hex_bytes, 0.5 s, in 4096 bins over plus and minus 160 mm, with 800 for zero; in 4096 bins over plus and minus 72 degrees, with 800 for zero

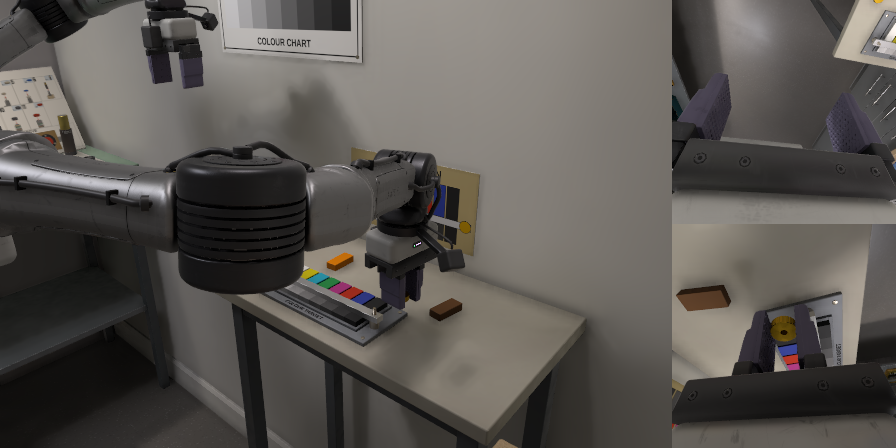R 83 397 671, 0 100 -1, -75 0 -66, 22. L -298 134 1016, 0 100 0, 73 0 -68, 94. Base. Camera 464, -1 39 92, 100 3 0

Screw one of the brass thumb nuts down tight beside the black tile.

73A8988007FF7FD242DFB800800800800800800000800800800
